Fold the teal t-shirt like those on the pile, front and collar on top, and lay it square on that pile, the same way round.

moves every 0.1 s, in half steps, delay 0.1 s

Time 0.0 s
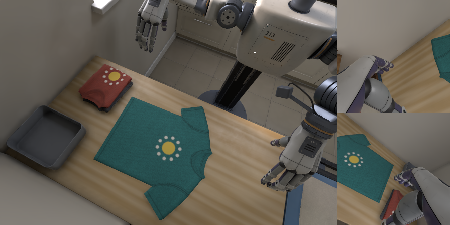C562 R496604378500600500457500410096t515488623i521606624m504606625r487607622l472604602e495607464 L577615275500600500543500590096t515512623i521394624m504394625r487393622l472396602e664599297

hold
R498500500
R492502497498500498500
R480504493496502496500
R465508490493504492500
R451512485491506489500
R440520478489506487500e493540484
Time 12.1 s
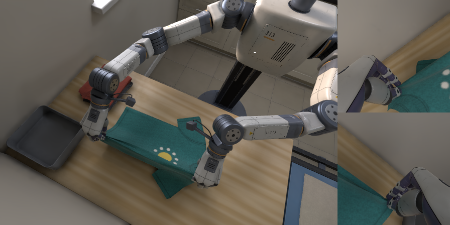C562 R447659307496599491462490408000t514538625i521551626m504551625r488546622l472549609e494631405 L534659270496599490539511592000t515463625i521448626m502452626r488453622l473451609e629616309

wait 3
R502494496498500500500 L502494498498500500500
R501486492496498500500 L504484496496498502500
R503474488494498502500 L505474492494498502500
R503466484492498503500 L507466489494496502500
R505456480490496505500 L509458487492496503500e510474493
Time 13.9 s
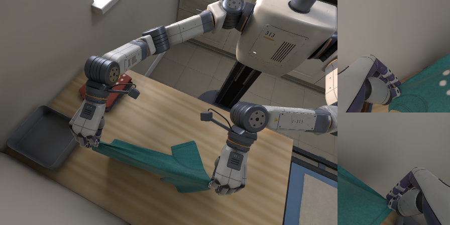C562 R452632291490595470471468410000t514539625i521551626m504551625r488546622l472549609e496624397 L541632262490595470529532590000t515463625i521448626m502452626r488453622l473451609e636604306

R510456473488496503500 L515454487488496503500
R510454473490496503500 L517454487490496503500
R512456471490496503500 L517456485490496503500
R512456471490496503500 L517456485488496503500
R514456471488496503500 L517456485488496503500
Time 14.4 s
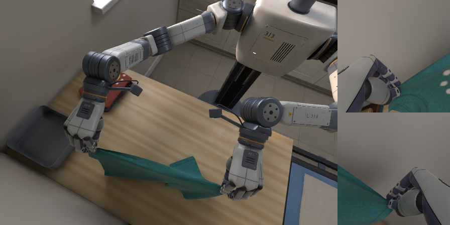C562 R454620284489591460475459412000t514539625i521551626m504551625r488546622l472549609e497620392 L545620258489591460525541588000t515463625i521448626m502452626r488453622l473451609e639598305

R514456473488496503500 L519456485490496503500
R514456473488496503500 L519456485490496503500
R516458473490496503500 L519458487490496503500
R516458471490496503500 L519458487488496503500e512478497
R516458471490496503500 L519458485488496503500e518474499
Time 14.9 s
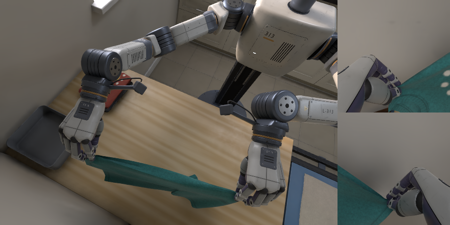C562 R459608276489586451480449416000t514539625i521551626m504551625r488546622l472549609e501615385 L550608253488586451521551584000t515463625i521448626m502452626r488453622l473451609e643593304

R516458471488496503500 L521458485488496503500e516476499
R518458471488496503500 L521460485490494503500e512486499
R518460471488496503500 L521458485490494503500e514486499
R516462473490496503500 L519462487490496503500
R514470477492498503500 L519468489492498503500
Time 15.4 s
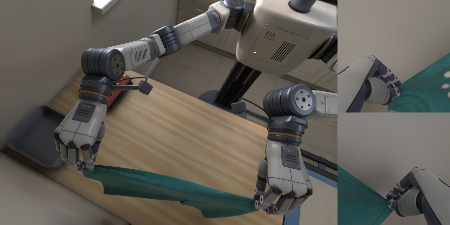C562 R463597268489581442484441421000t514539625i521551626m504551626r488546622l472549609e505610379 L555597249488581442516559579000t515463625i521448626m502452626r488453622l473451609e647588304

R511474481494498502500 L513476491494498500500
R507484487496498502500 L510482493496498500500
R504492494
R500496498498500500500 L502496500498500500500
hold
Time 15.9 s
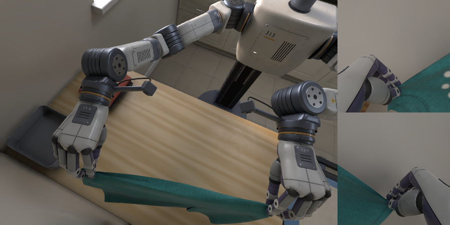C562 R465593265489579440486439422000t514539625i521551626m504551626r488546622l472549609e507607377 L557593248488579440515561577000t515462625i521448626m502452626r488453622l473451609e648587304

hold
hold
hold
hold
hold
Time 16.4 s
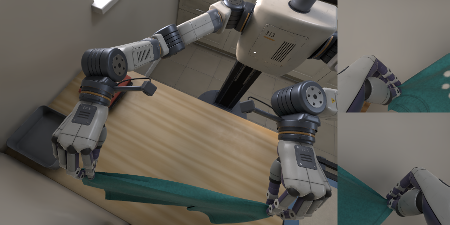C562 R465593265489579439486438423000t514539625i521551626m504551626r488546622l472549609e507607377 L557593247488579439515562577000t515462625i521448626m502452626r488453622l473451609e649587303

hold
hold
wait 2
R500504506 L502504506
R503508514502500500500 L503508512502500500500
R504514524 L503514522
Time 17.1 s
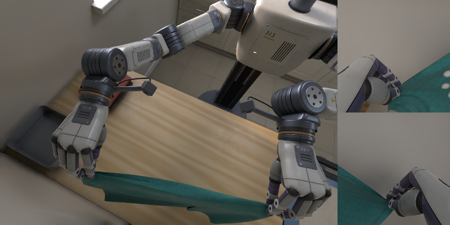C562 R465594266489579439485438423000t514539625i521551626m504551626r488546622l472549609e505609378 L557594248488579439515562577000t515462625i521448626m502452626r488453622l473451609e649587303

R504518530504500500500 L504516530504500500500
R504522536504500500500 L506522536504500500500
R507526538504500498500 L509526538506500500500
R509530540504500498500e473528546 L509530540e508502497
R507530540504500500500 L509530540504500498500
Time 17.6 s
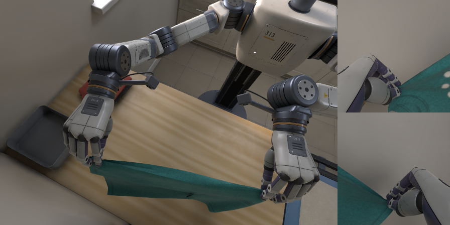C562 R466598273489581442485441421000t514539625i521551626m504551626r488546622l472549609e501615385 L559598255488580442515559579000t515462625i521448626m502452626r488453622l473451609e651589302

R507530540504498500500 L507530540504500498500
R507532538504498498500 L507534538506500498500
R506534536504500498500 L506534536
R506534536504500500500 L508534536504498500500
R507534538504500500500 L506534536504498500500
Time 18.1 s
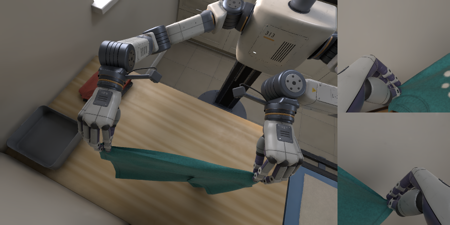C562 R468607284489583445484444419000t514539625i521551626m504551626r488546622l472549609e495624399 L561607266489583445516556581000t515463625i521448626m502452626r488453622l473451609e652592301

R507534538504500500500 L506534536504500498500
R506536536504500498500 L506534536504500498500
R506534534504498498500 L506534536
R506534536 L506536536504500500500e498510498
R506534536504500500500 L506536536504500500500e500510498
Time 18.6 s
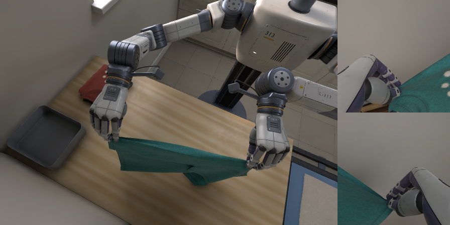C562 R470616293490584447484446417000t514539625i521551626m504551626r488546622l472549609e492629410 L562616276490584447515554583000t515463625i521448626m502452626r488453622l473451609e652596300

R506536536504500500500 L508534534504500500500e498514498
R506536534504500500500 L506536536504500498500e496516498
R504536534504500500500 L506536534504500498500e492512501
R506536536 L506536536
R506536536504500498500 L506536536504500500500
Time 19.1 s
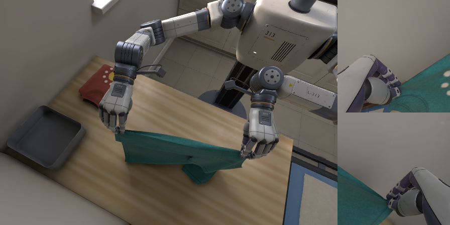C562 R472625301490586450484449416000t514539625i521551626m504551626r488546622l472549609e491632419 L564624284490586449516552584000t515463625i521448626m502452625r488453622l473451609e651598300

R506534536 L506536536504500500500
R506534536504500500500 L506536534504500498500
R506536536 L506534536504500498500
R506536536502500500500 L506534536
R506536536502500498500 L506534536502500500500
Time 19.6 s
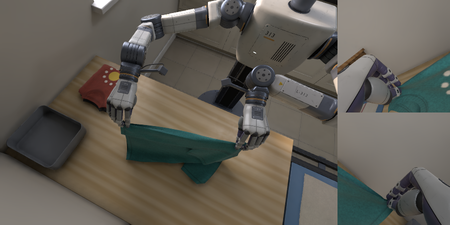C562 R473635311490587452484451414000t514539625i521551626m504551626r488546622l472549609e491633433 L566635294491587452516549586000t515463625i521448626m502452625r488453622l473451609e648605300

R506534536504498500500 L506536536502500500500
R504536536504498500500 L506536536504500500500e488516503
R506536536 L506536536e486498505
R506536536502500498500 L506536536504500498500e482488507
R506536536504500500500 L506534536e482482507
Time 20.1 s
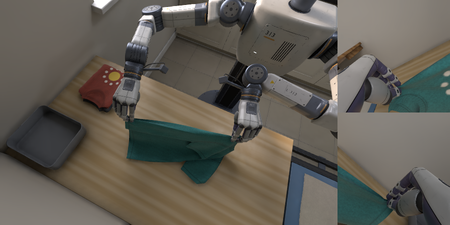C562 R475644320491588454484453413000t514539625i521551626m504551626r488546622l472549609e491630445 L568644303491588454516547587000t515463625i521448626m502452625r488453622l473451609e645607301

R506532536504500500500 L506532536e479482509
R506536536 L508536534502498500500e479484509
R506534534502500498500 L506534534504500500500e477484512
R504532532 L506532532e475482514
R504528528502500500500 L506528530504500498500e479480511
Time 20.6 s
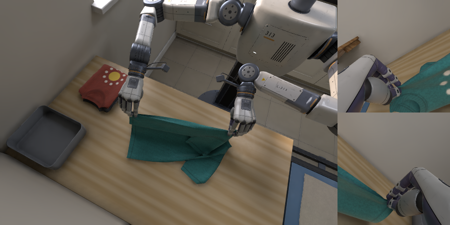C562 R477653329492589456483455412000t514539625i521551626m504551626r488546622l472549609e493623455 L569653312491589456517545588000t515463625i521448626m502452625r488453622l473451609e639602304

R503522522 L503520522e481484511
R505516516502500500500 L503514514e488486507
L502508506e496492502
R500502502
hold
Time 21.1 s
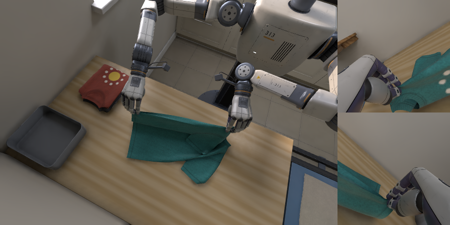C562 R478657334492590457483456412000t514539625i521551626m504551626r488546622l472549609e493620458 L570657316492590457517544588000t515463625i521448626m502452625r488453622l473451609e636600306

hold
hold
hold
R500502504 L500502504e496494502
R501506508 L501506510e492488505
R503510512502500500500 L503510516502502500500e489486509
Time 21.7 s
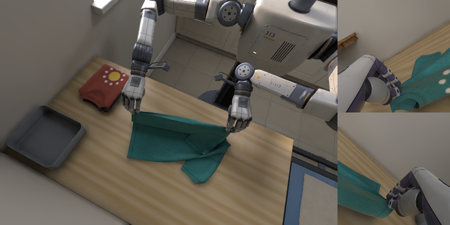C562 R478657334492590457483456412000t514539625i521551626m504551626r488546622l472549609e493619458 L570657317492590457517544588000t515463625i521448626m502452625r488453622l473451609e636599306

R503514516 L503512520e487490509
R503518520 L506516524504502500500e485488511
R504520524 L506520528504502500500e483496511
R506520524 L506520530504502498500
R504520524502500500500 L506520528504502498500e490530501
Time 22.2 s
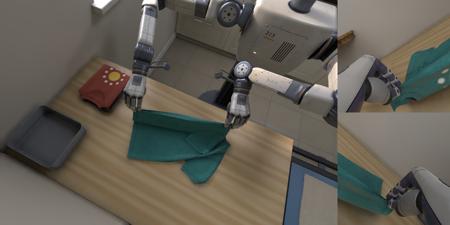C562 R478661339492590457483457411000t514539625i521551626m504551626r488546622l472549609e494615461 L571661322491591459518542589000t515463625i521448626m502452625r488453622l473451609e633597308

R506522524 L506520528504502500500e494546496
R506520524 L506520528506502500500e498552496
R506520524 L506520528e490532503
R504522524 L506522528504502498500e486518507
R502520524 L504520528504504498500e486512507
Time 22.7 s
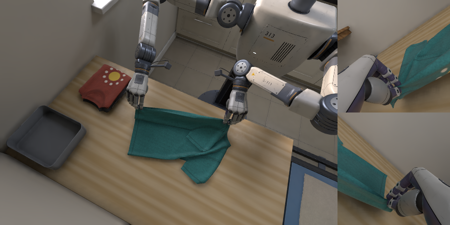C562 R480666345492590458483457411000t514539625i521551626m504551626r488546622l472549609e495608464 L573666329492592463520538590000t515463625i521448626m502452625r488453622l473451609e631606308

R506524524 L506524528506504498500e490518505
R506520524e505496510 L506522526506504500500e492514505
R506522524e505496512 L508522524506504500500
R504522524 L506522526506504500500
R504524526 L506522528506504498500
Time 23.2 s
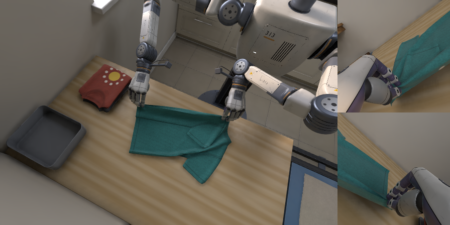C562 R481673351492590458483457411000t514539625i521551626m504551626r488546622l472549609e497606467 L574673337491594468524533591000t515463625i521448626m502452625r488453622l473451609e627610310

R504522526 L506522528
R506522526 L506520528502502498500e485508515
R504520526e507506512 L506518526502502500500e479498515
R504516524e507504518 L505512522e479492513
R503510518502500500500e505506514 L503510518e485496515
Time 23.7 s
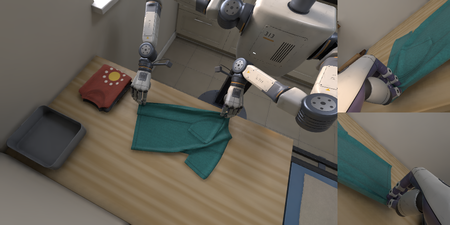C562 R482677358492590458483457411000t514539625i521551626m504551626r488546622l472549609e499607472 L576677344491595470526531591000t515463625i521448626m502452625r488453622l473451609e623612313

R503508512e505508510 L503508514e487500509
Re502502504 L501504508
R500504504
hold
hold
hold
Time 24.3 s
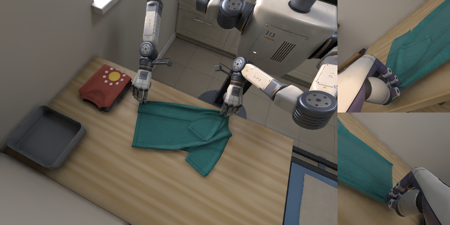C562 R482678359492591459483458411000t514539625i521551626m504551626r488546622l472549609e500608473 L576678346491595470526531591000t515463625i521448626m502452625r488453622l473451609e621612315

R500500502t505529486i498483492m501493496r500503500l500502500 Lt503471487i499516493m503507496r500498500l499498500
R500500504t503512494i500497497m500503498r500506499l499508501 L502500504t501487494i500502498m502497499r499491501l498492501
R500500504t501492499i500512500m500513499r499516500l499520501 L502500506t500506499i501488500m501483500r499485500l498481501
R500500504t500484500i500518500m500518500r500517500l500520500 Lt500514500i501485501m500481500r500483500l500482500e492494507
R500500504t501481501i498517500m500515500 L500500504t499517501i500484500m500483500r501489499
R502500506t500488501i499511500m500508501r501509500l501506499 L500498506t500512501r501492499l501493499
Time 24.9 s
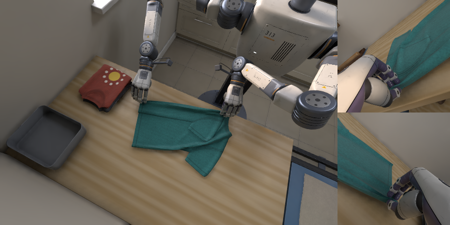C562 R482678360492591459483458411019t515531624i522563626m504565625r487562622l471568610e500608474 L576678346492595470526531592018t515469624i521436626m504436626r487438622l471433610e620611315

R501492508t500496500i499503499m500502500r500506500 L503492508502500500500t500504500i500496499m500497500r500494500l501496500e496492502
R501484508504500500500t500501500l501501500e504492504 L503484508504500500500e500484500
R499476510506500498500i500499500 L502474506504500500500t500499500i500501500
R501468508508500497500e499436486 L502470506506500498500
R498462506510500497500e499416478 L502466502508500497500
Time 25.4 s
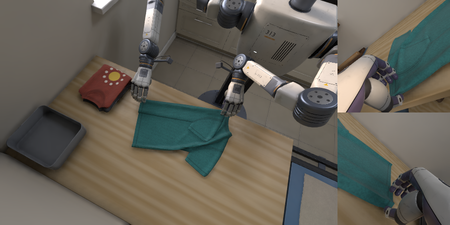C562 R482675362493592461483460410030t515524624i521569625m504570625r487570622l473572609e501603475 L577675348492596472526529592031t515476624i521430626m504430626r487430622l472428610e621608315

R502458498510500499500e498410466 L502464498508500497500
R501452492512498497500e501404462 L499460490508502497500
R501446484514498497500e502396446 L497454480508504497500
R496444474514500497500 L496450468508502497500
R494448470514500499500 L495452460508502497500e548456475
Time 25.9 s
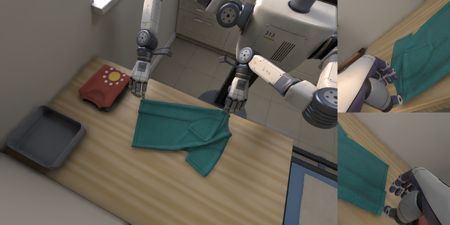C562 R482665362494595469482469407030t515524624i521569625m504570625r487570622l473572609e502579464 L577664346494598479528522594030t515476624i521431626m504430626r487430622l472428610e628602310

R494456466514500497500e517406419 L491456455510502497500e551436483
R494464464512498497500e519422419 L489462453510504497500e549426489
R494474466512498497500e517438423 L489470455508504497500e545446489
R494480466510500497500e517450425 L489480457506502500500e541474487
R493484462510500497500e517460429 L487486455506502500500
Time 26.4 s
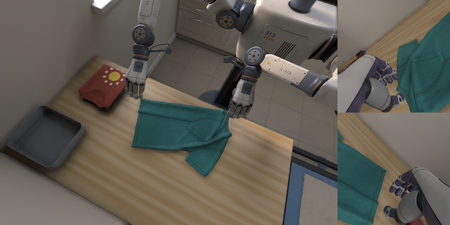C562 R480655353496598481482480404030t515524624i521569625m504570625r487570622l473572609e506560444 L574655335496599487531514594030t515476624i521431626m504430626r487430622l472428610e640589307

R493486458508498499500e517468429 L485488451506502500500
R493488456508498499500e519472425 L483488449506502498500
R495488454508498499500e519474425 L482488447504502498500
R495490452508498499500e519482425 L482490447504504500500e527512486
R495492448508498499500e517488427 L480492443504504500500e525520486
